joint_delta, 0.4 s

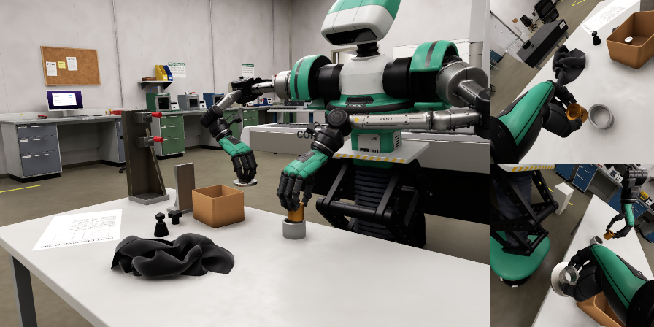R joints 31 90 -38 117 121 -67 -72, 339 -285 111, -14 0 -99, 0 100 0, 36, tips 15 21 124, 21 72 125, 3 72 126, -12 65 121, -27 67 109. L joints 77 44 -84 117 42 -62 57, 479 24 102, -3 -7 -100, -91 42 -1, 32, tips 15 -24 124, 21 -71 126, 4 -71 126, -12 -64 122, -28 -66 109. Torso joints 207. Camera 1218 564 365, -71 -68 -17, -69 72 -3

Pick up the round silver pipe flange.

R501503501503502499502485t502525493i499485496m501490497r500500500l500500500 L500470491527492481507485t502474492i499517495m501510497r500500500l500500500 T499
